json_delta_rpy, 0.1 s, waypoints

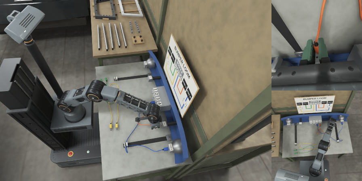R 606 -206 58, 12 1 -99, -6 100 0, 12. Base. Camera 401 -647 1092, 10 57 -81, 99 -13 3

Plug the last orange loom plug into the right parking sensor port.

{"arm": {"position": {"x": 4.9, "y": -3.9, "z": 0.1}, "rotation": {"roll": 0.0, "pitch": 0.0, "yaw": -0.1}, "grip": 0.00}, "base": {"forward": 0.2, "left": 0.0, "turn_left": 0.0}}
